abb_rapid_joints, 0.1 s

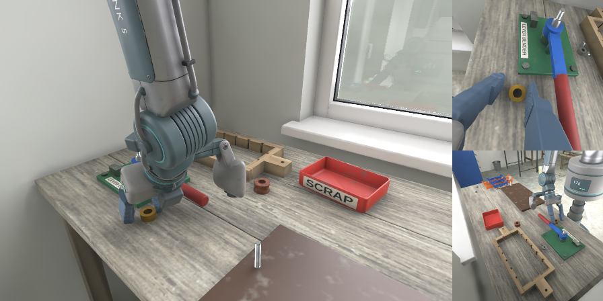R joints 12 57 112 98 34 18, 578 27 20, 34 50 -80, 82 -57 0, 42. Torso joints 244. Camera 226 -277 333, 84 36 -42, 38 -92 -3
MoveAbsJ [11.9,56.7,112.5,98.2,34.4,17.8], vmax, fine, tool0;
g_MoveTo 42.5;
Set_torso [244.1];

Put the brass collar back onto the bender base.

MoveAbsJ [11.9,56.7,112.4,98.1,34.4,18.0], vmax, fine, tool0;
g_MoveTo 2.5;
